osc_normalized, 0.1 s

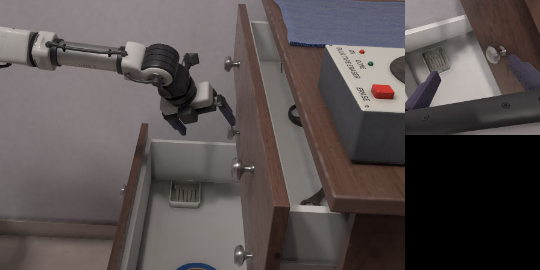R 858 -112 572, 61 -7 -79, 40 -83 38, 110. Camera 64 -730 1125, 68 54 -50, 64 -77 5

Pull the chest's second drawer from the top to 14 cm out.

[0.025, 0.001, -0.043, 0.000, 0.000, 0.000, -1.00]
